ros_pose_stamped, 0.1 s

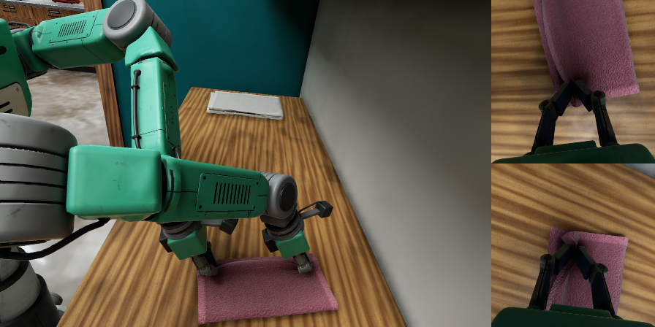R 740 -53 25, 48 6 -88, 13 -99 0, 7. L 547 -78 26, 39 5 -92, 13 -99 0, 5. Base. Camera 573 -433 506, 4 84 -54, 100 1 10
right_pose: {position: {x: 0.7405, y: -0.0525, z: 0.0246}, orientation: {x: -0.967, y: -0.061, z: -0.248, w: 0.018}}
right_gripper: {position: 0.0067}
left_pose: {position: {x: 0.5470, y: -0.0780, z: 0.0262}, orientation: {x: -0.978, y: -0.064, z: -0.199, w: 0.013}}
left_gripper: {position: 0.0046}
base: {forward: 0.0000, left: 0.0000, turn_left: 0.000}

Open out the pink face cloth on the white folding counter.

right_pose: {position: {x: 0.7409, y: -0.0537, z: 0.0286}, orientation: {x: -0.967, y: -0.061, z: -0.247, w: 0.018}}
right_gripper: {position: 0.0072}
left_pose: {position: {x: 0.5476, y: -0.0788, z: 0.0300}, orientation: {x: -0.978, y: -0.064, z: -0.199, w: 0.012}}
left_gripper: {position: 0.0011}
base: {forward: 0.0000, left: 0.0001, turn_left: 0.000}
